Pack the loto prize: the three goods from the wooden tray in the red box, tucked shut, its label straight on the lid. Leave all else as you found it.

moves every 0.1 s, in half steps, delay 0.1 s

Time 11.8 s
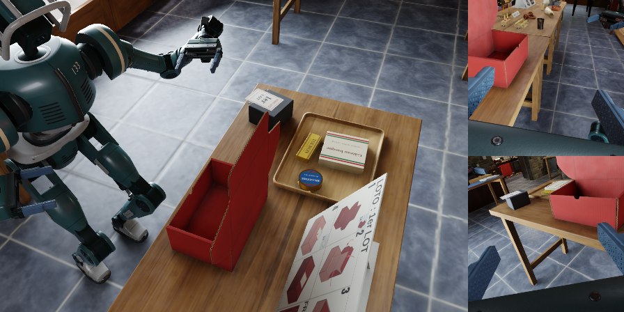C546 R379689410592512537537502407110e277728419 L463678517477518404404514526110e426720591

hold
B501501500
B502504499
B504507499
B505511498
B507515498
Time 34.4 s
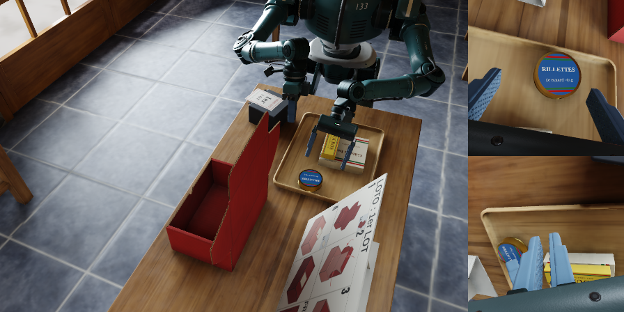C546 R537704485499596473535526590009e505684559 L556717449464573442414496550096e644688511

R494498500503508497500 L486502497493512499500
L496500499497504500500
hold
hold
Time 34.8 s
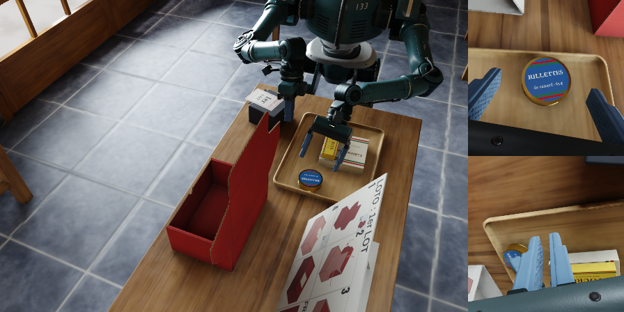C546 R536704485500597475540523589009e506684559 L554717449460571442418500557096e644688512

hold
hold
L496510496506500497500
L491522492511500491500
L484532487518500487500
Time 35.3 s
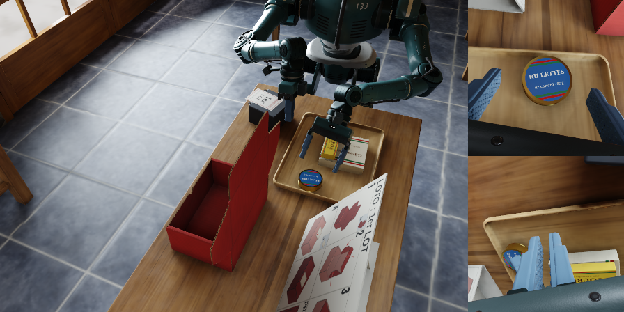C546 R536704485500597475539523589009e506684559 L553719448462574445418500557096e641688512

L480538486520500486500
L481540485517500489500
L484538485513500493500
L487534482507500496500
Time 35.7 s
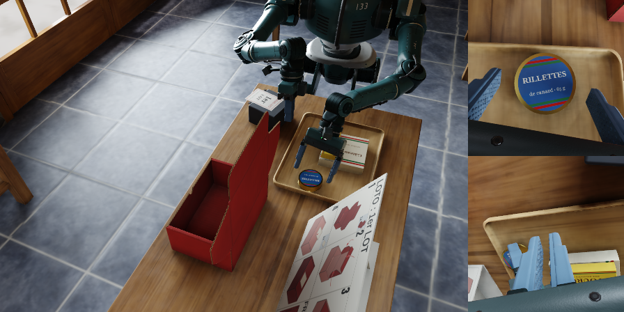C546 R536704485500597475539523589009e506684559 L550727445468583455418500557096e628686514

L489528483501500499460
L493518490500500500460
L497508497500500500460
L500500500500500500460
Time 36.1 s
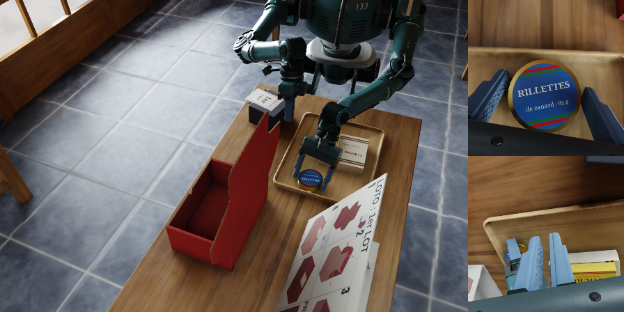C546 R536704485500597475539523589009e506684559 L548732443469584456418500557073e622686516

L500500500499500499460
L501500499500500500490
L500496500500500500490
L500482500500500500490
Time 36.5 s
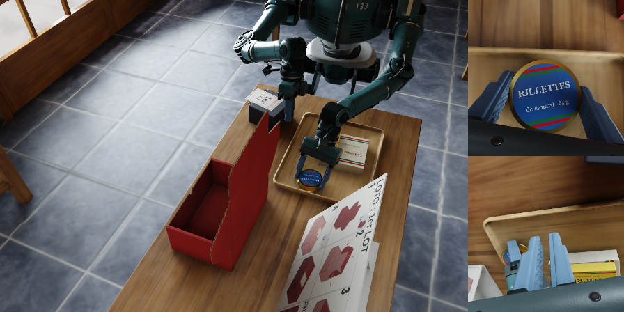C546 R536704485500597475539523589009e506684559 L548731443469584456418500557070e622685516

L503462503
L516440510500508500500
L530430521500520500500
L550436535500532500500
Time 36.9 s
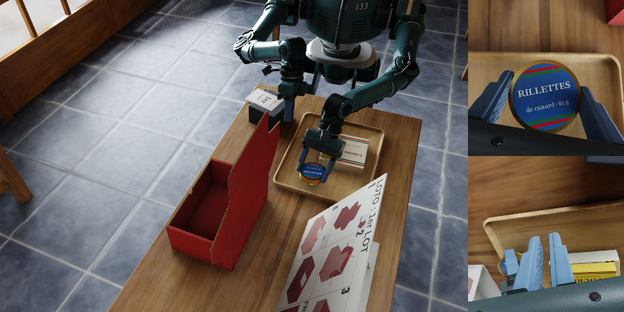C546 R536704485500597475539523589009e506684559 L551721445466584457422500562070e629682513

L565454548500542500500
L575472555500546500500
L578484557501546499500
L580496562501546499500
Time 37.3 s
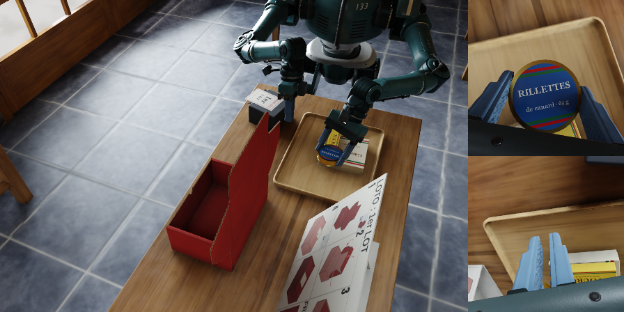C546 R536704485500597475539523589009e506684559 L565713455455584468444501583070e652685511

L583502562503548500500
L581506560503546500500
L574508556501542499500
L557506545500532500500
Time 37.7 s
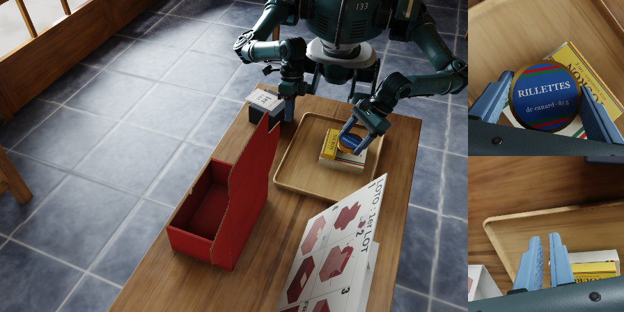C546 R536704485500597475539523589009e506684559 L582714467448584484472501596070e672688514

L540504531501522501500
L521500515501512501500
hold
hold
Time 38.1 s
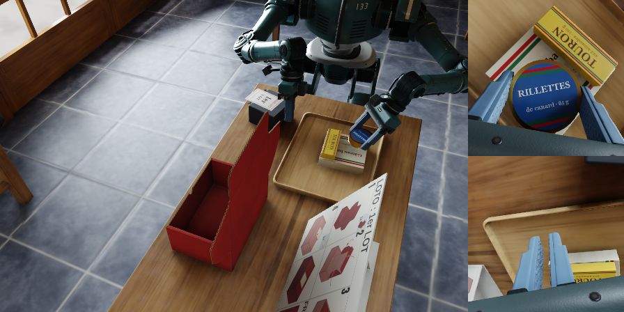C546 R536704485500597475539523589009e506684559 L587714471446584490482500598070e677689516

hold
L493514499
L489528497
L486538497
L486534497
